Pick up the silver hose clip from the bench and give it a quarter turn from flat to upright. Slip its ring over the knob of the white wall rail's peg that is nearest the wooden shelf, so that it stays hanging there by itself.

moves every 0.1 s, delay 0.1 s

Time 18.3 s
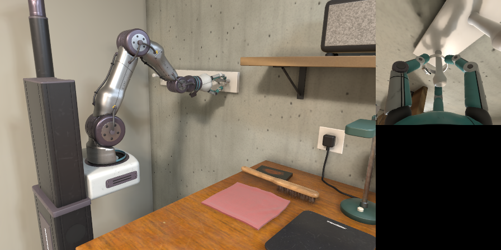C514 R536523543579500561490402514035t500475622i517510622m476514622e455486480

hold
R500501499
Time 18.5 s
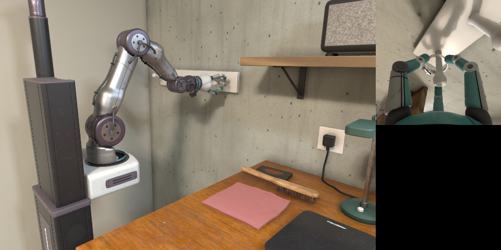C514 R536523543579500561490402514035t500475622i517510623m476514622e455486480

R500502499
R500503499
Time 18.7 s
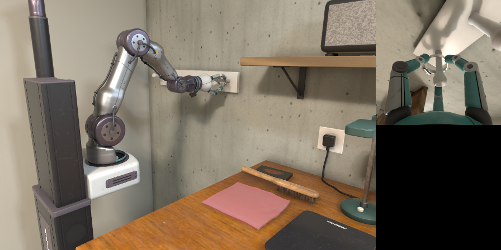C514 R536523543579500561490402514035t500475622i517510623m476514622e456486481

R501503499
R501503499
